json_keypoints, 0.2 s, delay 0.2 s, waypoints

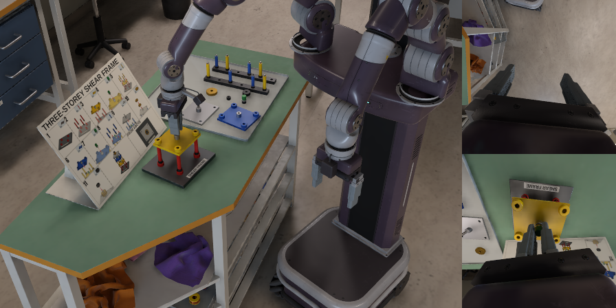R 474 -359 924, 0 0 -100, 87 49 0, 14. L 462 213 1035, 0 0 -100, 0 100 0, 94. Base. Camera 1354 778 2031, -53 -55 -65, -70 71 -2
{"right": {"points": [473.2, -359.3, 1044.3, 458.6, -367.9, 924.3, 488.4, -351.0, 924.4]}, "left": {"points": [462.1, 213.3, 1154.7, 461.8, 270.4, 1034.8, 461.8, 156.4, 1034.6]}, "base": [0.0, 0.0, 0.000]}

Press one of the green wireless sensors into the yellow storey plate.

{"right": {"points": [472.6, -359.1, 1038.3, 464.6, -364.3, 918.2, 482.3, -354.2, 918.3]}, "left": {"points": [462.2, 213.4, 1154.5, 462.1, 270.5, 1034.6, 462.1, 156.5, 1034.5]}}
